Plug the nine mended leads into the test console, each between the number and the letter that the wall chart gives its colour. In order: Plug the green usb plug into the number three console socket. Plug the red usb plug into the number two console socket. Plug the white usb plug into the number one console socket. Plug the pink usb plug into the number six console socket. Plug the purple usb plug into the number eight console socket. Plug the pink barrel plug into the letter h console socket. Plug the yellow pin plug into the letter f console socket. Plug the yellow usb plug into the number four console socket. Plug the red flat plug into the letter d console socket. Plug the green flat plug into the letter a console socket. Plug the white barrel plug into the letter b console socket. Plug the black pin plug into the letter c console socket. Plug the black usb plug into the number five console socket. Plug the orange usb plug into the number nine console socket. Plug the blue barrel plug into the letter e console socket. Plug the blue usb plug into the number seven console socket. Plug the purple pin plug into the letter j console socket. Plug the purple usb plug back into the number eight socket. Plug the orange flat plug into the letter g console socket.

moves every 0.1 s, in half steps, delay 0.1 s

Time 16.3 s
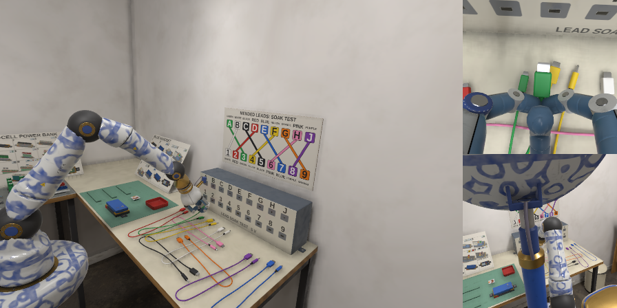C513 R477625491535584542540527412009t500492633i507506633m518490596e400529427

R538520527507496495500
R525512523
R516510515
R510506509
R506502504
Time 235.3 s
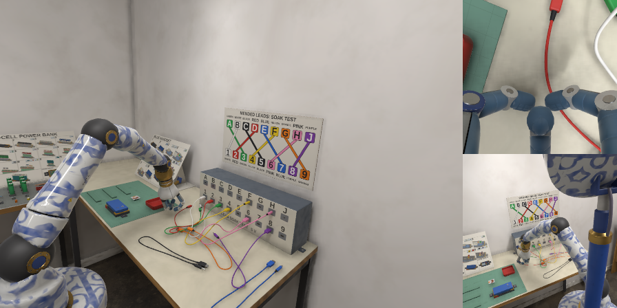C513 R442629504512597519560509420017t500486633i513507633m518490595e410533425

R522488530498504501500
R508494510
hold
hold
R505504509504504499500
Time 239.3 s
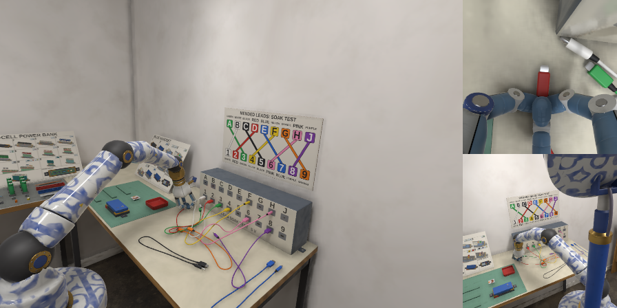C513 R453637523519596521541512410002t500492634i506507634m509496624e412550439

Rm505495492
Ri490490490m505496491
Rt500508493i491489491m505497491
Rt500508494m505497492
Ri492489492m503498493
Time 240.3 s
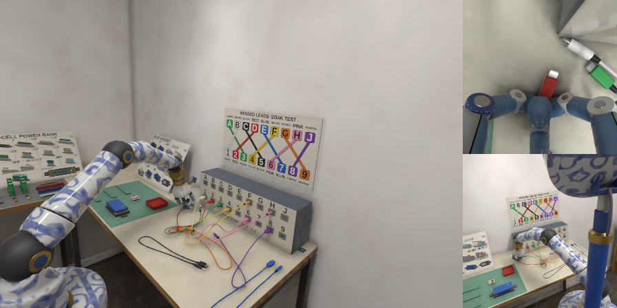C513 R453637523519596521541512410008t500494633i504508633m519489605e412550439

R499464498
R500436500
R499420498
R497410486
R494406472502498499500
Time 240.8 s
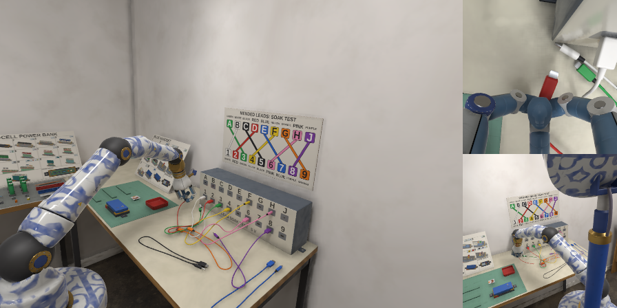C513 R453623522519596521541512410008t500494633i503509633m519489604e410544435

R492410456503496497500
R496420444505494496500
R515434431507492495500
R537452422509492495500
R554472422511490494500
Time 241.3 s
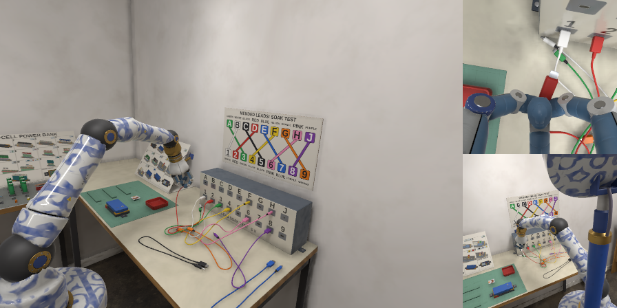C513 R454602508521594528546515413008t500494633i503509633m519489604e407526417

R566486426511488496500
R573494428513488495500
R576500429512488493500
R579506438512488493500e534490453
R586514451511490496500
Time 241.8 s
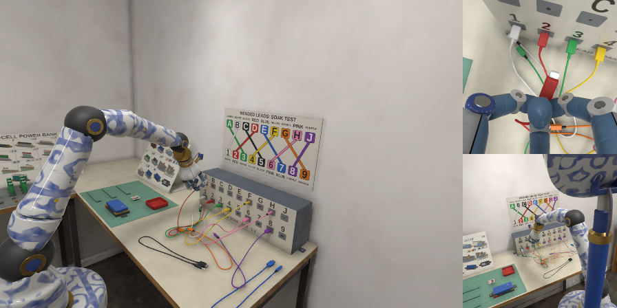C513 R472599489522589541557522421008t500494633i503509633m519489604e412520401

R589528475509492497500
R584536501507494497500
R566536518506496498500
R546528521504498499500
R526518518
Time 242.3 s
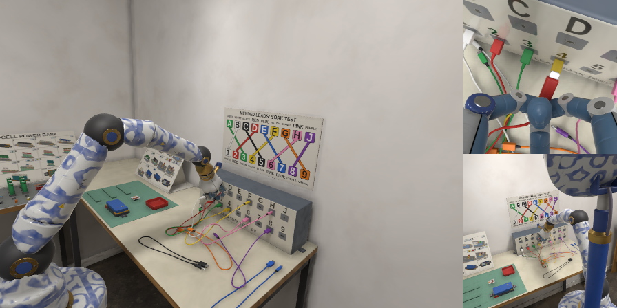C513 R493607487521585548562526426008t500494633i503509633m519489604e426527403

R516512513
R509508507
R506504504502500499500
hold
R502500499
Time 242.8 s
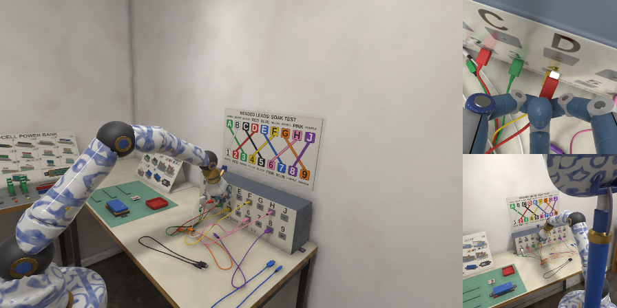C513 R496609490521585549562527426008t500494633i503509633m519489604e429529405

R500500500
hold
hold
R503502507
R506506515
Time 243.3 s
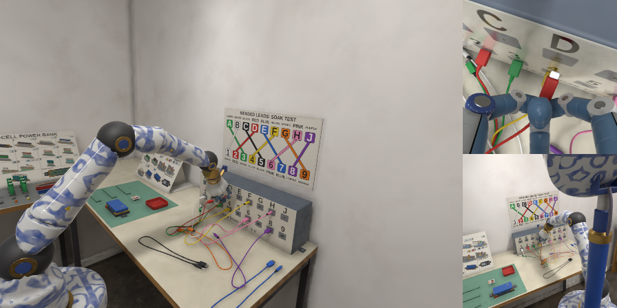C513 R497610490521584549562527426008t500494633i503509633m519489604e429530405

R505504513
R505500507
R506498504
R507498506
R506496504
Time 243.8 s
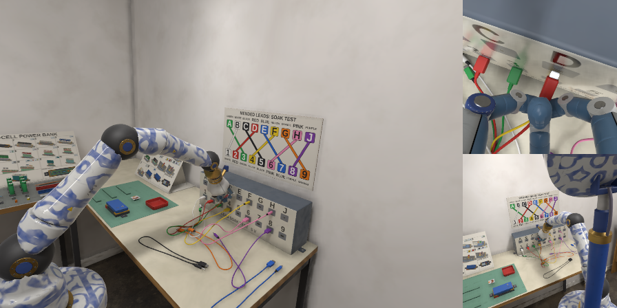C513 R498610493521585549562527426008t500494633i503509633m519489604e430532407

R503494503
R503492503m500500496
R503488503
R503488501501500497500m500500496
R504488500503500497500m500500496
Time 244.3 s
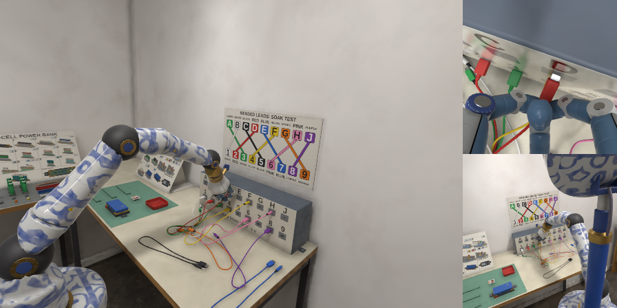C513 R498608493522584549562527427009t500495633i501510632m519489601e430532407

R504488500506500498500i497490496m500500496
R506486500506500498500i498490496
R508486499t500506495i499491497m499500497
R508488499504500499500
R506490500
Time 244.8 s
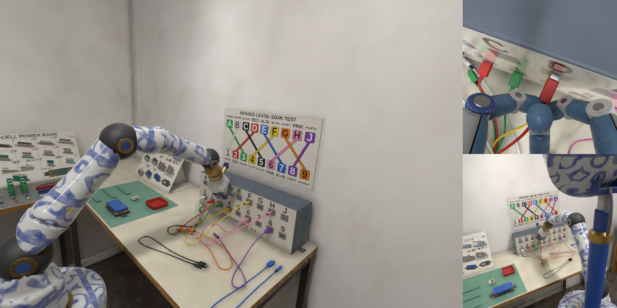C513 R498606493522583552563528428008t500494634i500509631m518489596e430530405

hold
hold
hold
hold
hold
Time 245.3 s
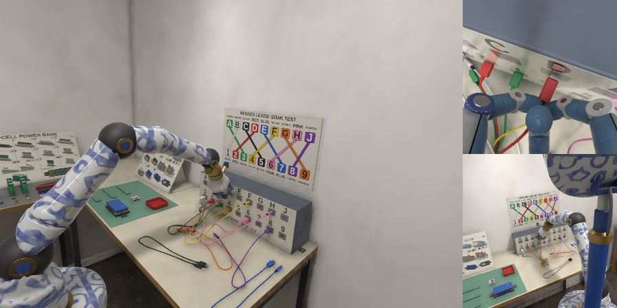C513 R498606493522582552563529428008t500494634i500509631m518489595e430530405

R515498507
R521500511
R526498512
R528496511
R527494509503502497500
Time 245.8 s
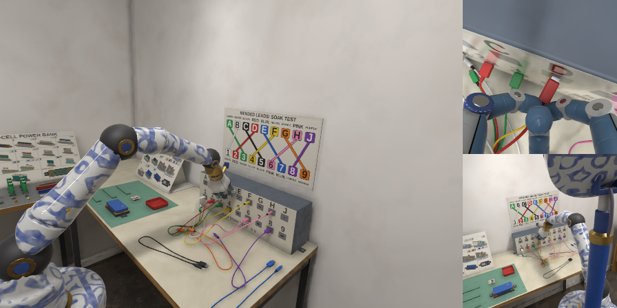C513 R498606494521583552564529428008t500493633i499508630m518489595e431532406

R529490508
R522490509
R521492511t500504498
Rt500504497
R520498514
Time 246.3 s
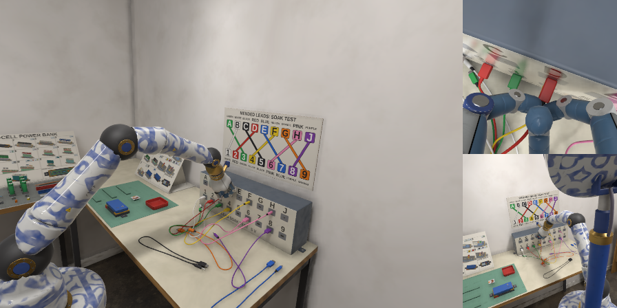C513 R499605493522582552564529429008t500493633i501508630m518489595e431532406

R520500514
R521500509
R514500503
R506500500
R504500500
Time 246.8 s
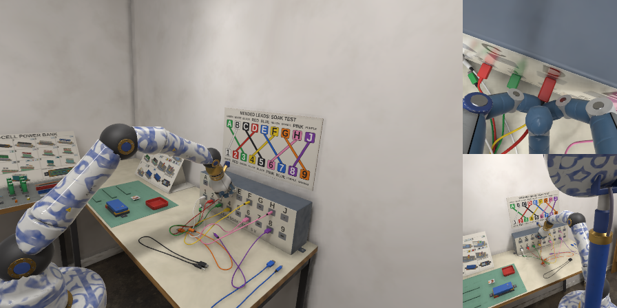C513 R499605493522582553564529428008t500492633i501508630m518489595e430531405

R504500500
hold
Rt500504498
Rt500493500i504503505
Ri509503506
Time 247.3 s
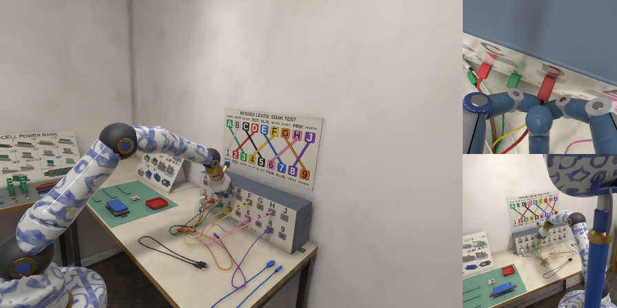C513 R500605493523582553563529428009t500491633i501507631m518489595e430530405

Ri511499506
Rt500494500i512499506
Rt500494501i512499505
Rt500493501i512499505
Rt500492503i511502504
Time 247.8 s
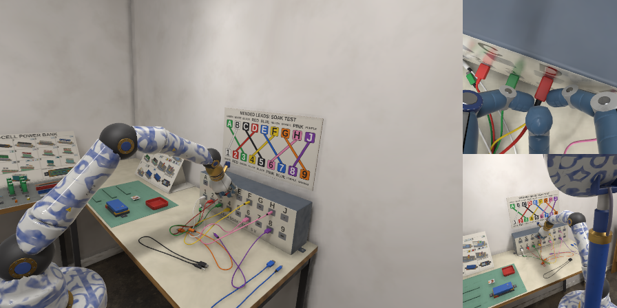C513 R500605493523582553563529428022t500482632i517509640m518489595e430531405

Rt500493504i510505504
Rt500497503i508508504
Ri507510503
Rt500501501i505511503
hold
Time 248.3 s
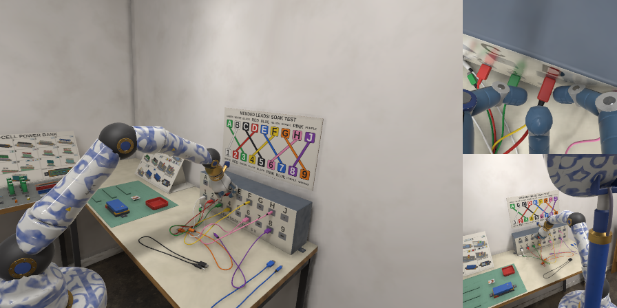C513 R500605493523582553563529428031t500477636i519517643m518489595e430530405

Ri504504503
R499498498t500509496i515500498m491506517
R489492487i510497491m470518537
R476482475i506495488
R456476461498498501500t500502499i498495491
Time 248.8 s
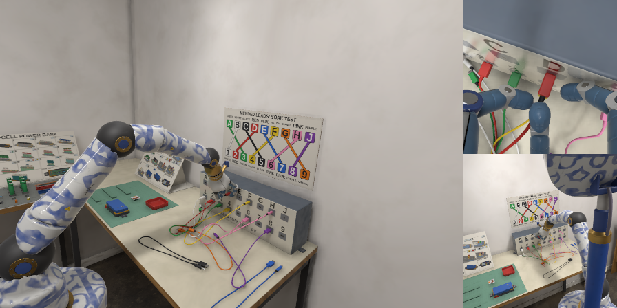C513 R497603490523582553563529428017t500485633i527517637m498501626e427528403

R436474455494496502500i493495496
R416478469489492504500i491495499
R406484494485488506500i489494500
R409494530481486505500t500501500i497499500
R418508556477484507500t500503498i499499498m504498498
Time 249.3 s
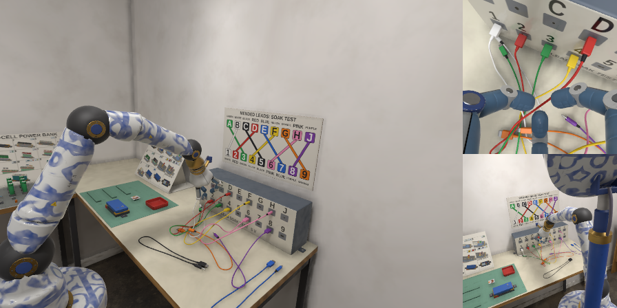C513 R476599486518587546568523430016t500486633i517510633m488507632e415520398

R435538565479486506500t500499500i498499500m499500500
R454562555484488504500t500500499i498498499m501499499
R477566536490492502500t500502499i494497498m503498498
R492558520t500506497i492495495m508496495
R499542509
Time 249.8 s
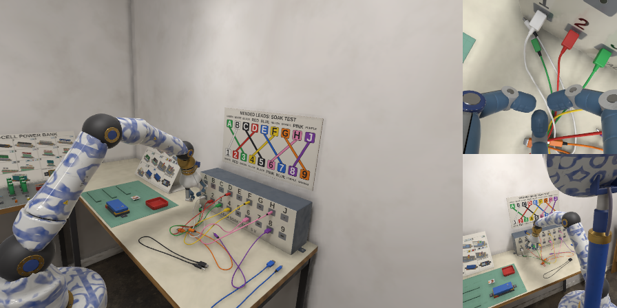C513 R466613498511593536573516434007t500489631i512507630m492504630e417527411

R500528504t500497502i502501503m496503503
R499514503i503502504e508506499
hold
hold
hold
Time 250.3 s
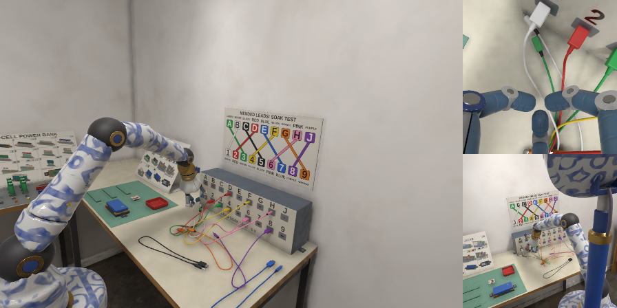C513 R465617499511593536573517434012t500486632i513507632m488507632e419528412

Rm507495501
Rm510494494
Rm512493489
Rm512493488
Rm511494488
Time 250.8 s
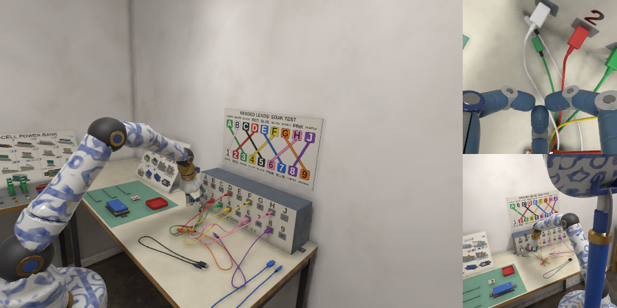C513 R466617499511593536573517434003t500486633i513507632m500500624e419528412

Rm510494487
Rm509495487
Rm508495486
Rm507496486
Rm506497486
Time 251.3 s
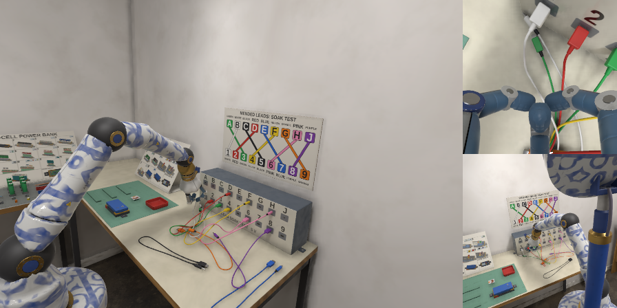C513 R466617499511593536573517434014t500486633i513507632m514492605e419528412

hold
Rm502499495
R499500496t500503500i498499500m491505522
R493500481498506501500t500505500i496498500m479512537
R487498464498514501500t500505500
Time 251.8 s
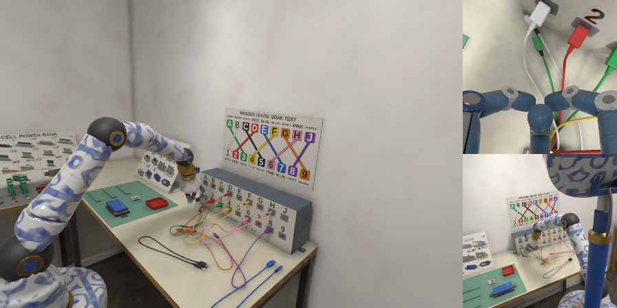C513 R465617497512593535572516433009t500488633i511507632m511494615e418527411

R477498444498520501500t500505500i496498500
R469500428498526501500t500507499i495496499
R465504417498532501500
R465508413497534503500i494494498
R465514413497534503500t500505496i497495497m494502506
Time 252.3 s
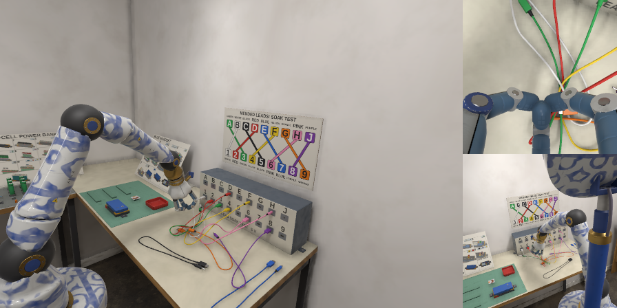C513 R457617478519593531553517417001t500490636i510509636m504500626e406518400

R466518414497534503500t500507495i495494495m496501505
R473518427498528505500m496501504
R480516446498522505500
R489512464499516503500
R492506478498510501500
